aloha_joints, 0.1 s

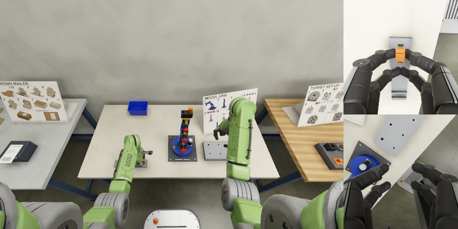R joints 11 -9 46 80 109 161 -121, 467 -274 299, -1 0 -100, -78 -63 0, 38, tips 18 -27 146, 18 27 147, -18 26 147, -18 -27 146. L joints 0 -5 23 60 152 94 152, 445 198 59, -1 0 -100, -100 0 1, 8, tips 18 10 146, 18 -13 146, -18 -5 145, -18 5 145. Torso joints 838. Base. Head 0 52. Camera 109 -1 978, 61 0 -79, -1 -100 0
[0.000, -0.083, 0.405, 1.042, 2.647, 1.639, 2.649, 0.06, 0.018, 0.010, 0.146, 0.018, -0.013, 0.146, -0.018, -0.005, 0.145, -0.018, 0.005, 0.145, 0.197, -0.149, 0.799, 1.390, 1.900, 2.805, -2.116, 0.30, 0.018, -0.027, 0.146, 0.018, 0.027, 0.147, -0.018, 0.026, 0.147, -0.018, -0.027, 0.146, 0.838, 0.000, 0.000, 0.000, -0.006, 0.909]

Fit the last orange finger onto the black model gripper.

[0.023, -0.145, 0.493, 1.118, 2.586, 1.780, 2.565, 0.00, 0.018, -0.012, 0.135, 0.018, 0.019, 0.128, -0.018, 0.024, 0.127, -0.018, -0.023, 0.127, 0.196, -0.149, 0.798, 1.391, 1.900, 2.805, -2.115, 0.30, 0.018, -0.027, 0.146, 0.018, 0.028, 0.147, -0.018, 0.027, 0.147, -0.018, -0.026, 0.147, 0.838, 0.000, 0.000, 0.000, -0.006, 0.909]
